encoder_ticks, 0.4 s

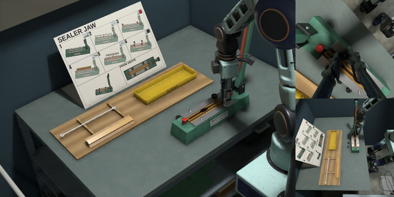R joints 25 18 10 123 -5 39 108, 404 -107 89, 0 -1 -100, -88 48 0, 20. Torso joints 372. Base. Camera -523 875 1151, 65 -45 -61, -61 -79 -8
2330,2251,2164,3450,1986,2495,3276,20,372,0,0,2048

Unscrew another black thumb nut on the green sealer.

2455,2259,2307,3452,1916,2499,2727,11,371,0,0,2048
